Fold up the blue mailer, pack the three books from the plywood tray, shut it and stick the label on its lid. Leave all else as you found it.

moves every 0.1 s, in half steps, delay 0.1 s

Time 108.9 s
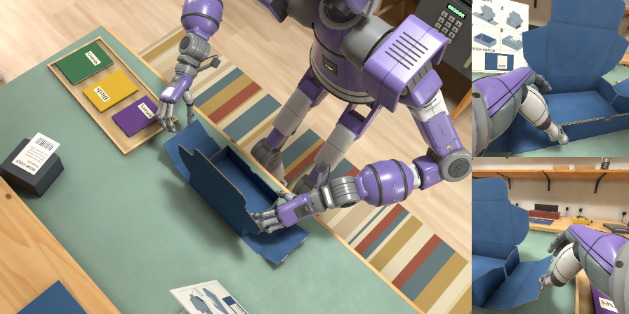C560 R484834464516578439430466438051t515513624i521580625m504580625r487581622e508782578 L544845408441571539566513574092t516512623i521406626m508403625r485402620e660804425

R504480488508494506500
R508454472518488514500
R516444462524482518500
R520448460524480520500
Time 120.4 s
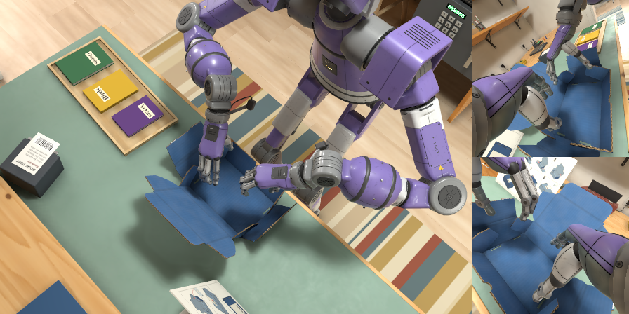C560 R513833433523597489459500409096t515488623i521605624m504606625r488607622e493802532 L537824412482598503598518490051t515486624i521420625m504420625r487420622e642794396

R480498510490526474500 L472564522500470480500
R478498510490526474500 L472578516500472484500
R480498510492526472500 L476584510500478488500
R482498510492528472500 L486584506500486492500
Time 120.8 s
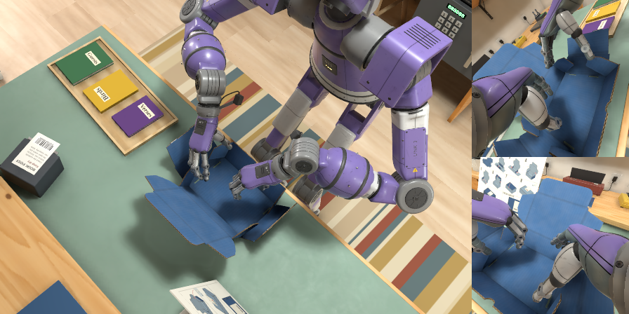C560 R509832434539589477442504419096t515488623i521605624m504606625r488607622e495802540 L532837417497600500599503511051t515486624i521420625m504420625r487420622e629806404

R480500510492528474500 L494586502
R480500510490528474500 L500574502
R480498510490526472500 L500546500
R486498510494520478500 L500526500
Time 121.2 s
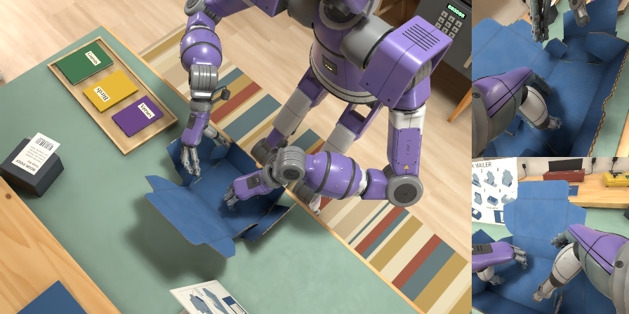C560 R505831436549578462428512431096t515488623i521605624m504606625r488607622e498802546 L530854418501600500599499517051t515486624i521420625m504420625r487420622e628811410

R492500506498510490500 L500522500
R498502500 L504526500
hold
R500502498500500500500 Li500497501
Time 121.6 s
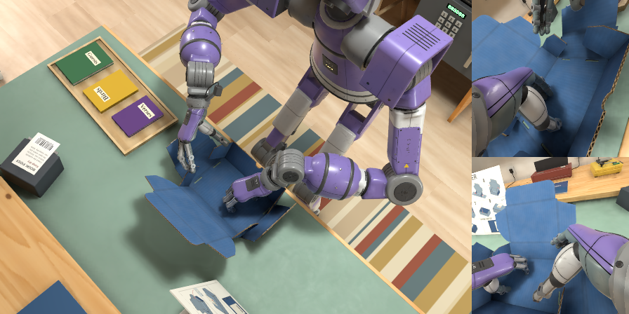C560 R503830437553572455424517438096t515488623i521605624m504606625r488607622e500802549 L530856418500600500599500517051t515488624i521422625m504421625r487420622e628812411

Lm500498501
Li500496501
Lt500498501
Li500495501
R498500498 Lm499498501
Rt500498499i500504498m500501499 Lt500498501i500494501m499498501
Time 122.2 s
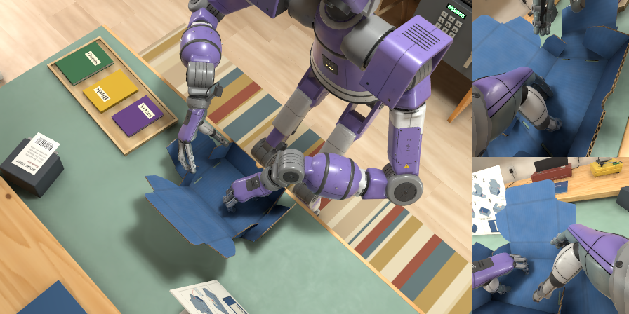C560 R504831437553572455424517438096t515488623i521605624m504606625r488607622e500802549 L530856418499600500599501517051t515487625i521422625m504420625r487420622e628812411

Rt500491496i500512494m500507496r500503498
Rt499484491i500520488m500513492r500511493 Li501493500m500497501
Rt499480487i500521486m500520486r500515490 Lt501498500
Rt499484487i500517486m500514489r500516488 Li501493500
Rt500491492m500512491r500510492
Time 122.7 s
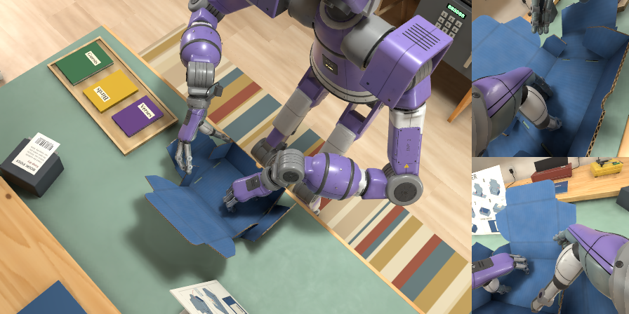C560 R504831437553572455424517438096t515473615i521621617m504619617r488616616e500802549 L530856418500600500599500517052t515487625i521419626m504420625r487420622e628812411

Rt501497496r500509493
Rr500506495
Rt500501501i500499501m500499501r500502499
R502510500t500503502i500497502m500498501 Li500497500
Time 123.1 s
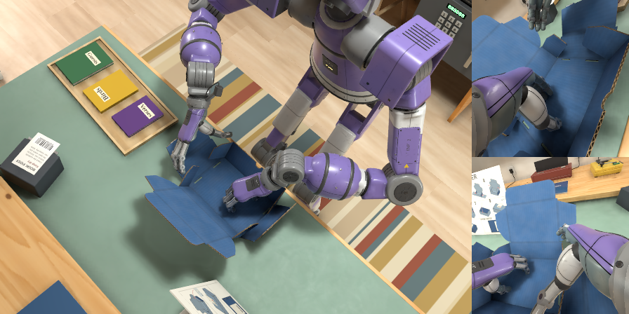C560 R504831437553572455424517438096t515464607i521630607m504630609r488629606e500802549 L530856418500600500599500517053t515487625i521419626m504420625r487420622e628812411

R508520502498500502500t500501501i500498501r500499501
R512526502496500504500 Lt501497500m500497501
R512528502
R508528502498502502500 Li500498500
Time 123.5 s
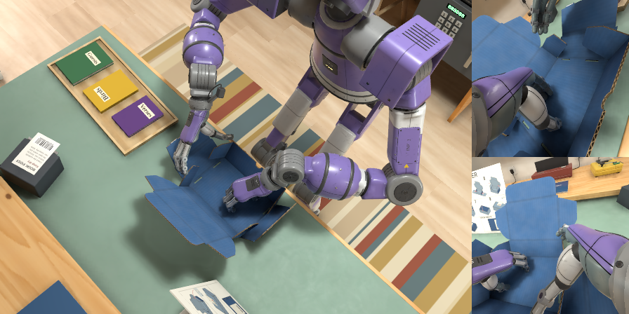C560 R505834438552572454424515437096t515465608i521627609m504628610r488629606e503803550 L530856418500600500599500517053t515487625i521418625m504420625r487420622e628812411

R502526500 Lm500496501
R502518502 Lt501497500
R506512506500500500500 Li500499500
R510508510498500500500
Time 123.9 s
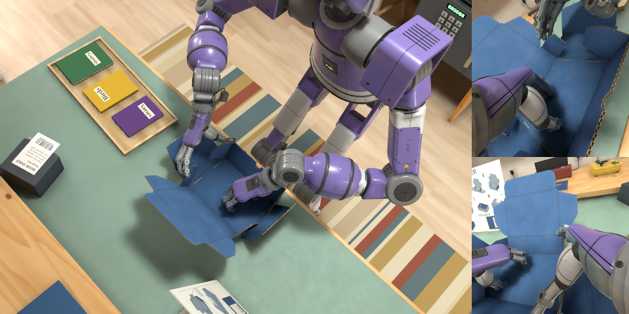C560 R506838438550572453423513438096t515465608i521627609m505630609r488629606e506805552 L530856418500600500599500517053t515487624i521418625m504420625r487420622e628812411

R510508510498500502500m498497502
R510510510498500502500m497497502
R512514510496500504500m497497503e510496518 Li499500500
R512516512494500506500m496496503e514498520
